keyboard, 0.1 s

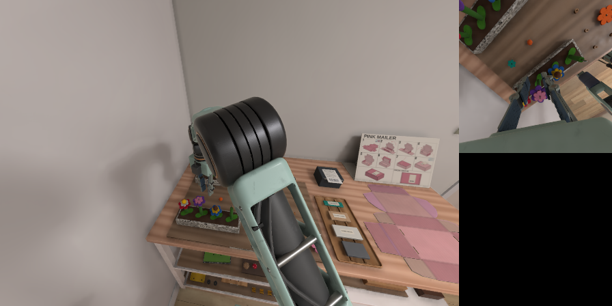R -102 529 466, 0 100 0, 83 0 -56, 32. Base. Camera 719, 0 58 82, 100 0 0

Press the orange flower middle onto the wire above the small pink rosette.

> d10 f16 w13 q2 x1
